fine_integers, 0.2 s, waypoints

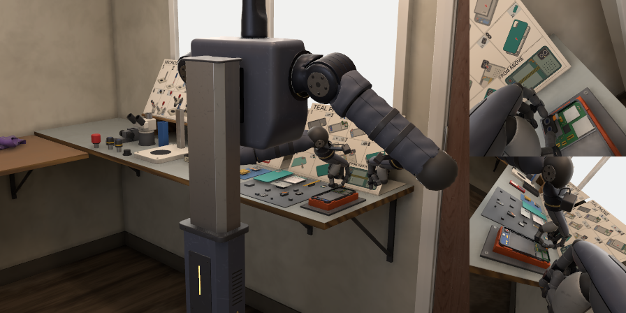R 436 -156 922, 13 30 -95, 39 86 32, 0, tips 21 44 80, 18 48 125, 6 43 74, -10 40 66, -22 39 60. L 526 18 861, 2 0 -100, -100 7 -2, 12, tips 17 -27 107, 18 -66 108, 6 -43 66, -10 -41 60, -21 -41 54. Base. Camera -1155 -1012 1479, 72 65 -25, 67 -75 -1
43633,-15642,92161,6351,29680,4934,0,2119,4429,8011,1762,4790,12461,590,4344,7422,-1004,3996,6639,-2231,3922,5961,52642,1767,86125,-21268,22843,-216,1245,1738,-2709,10675,1783,-6565,10806,612,-4343,6640,-985,-4096,5950,-2142,-4100,5369,0,0,0

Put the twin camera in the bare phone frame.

43590,-15617,92202,6345,29673,4929,0,2117,4443,8009,1759,4804,12487,589,4344,7414,-977,3970,6604,-2230,3923,5953,52558,1805,86117,-21266,22815,-271,0,1728,-3027,10543,1750,-6223,10666,610,-4344,6630,-996,-4110,5938,-2102,-4047,5431,1,2,-2
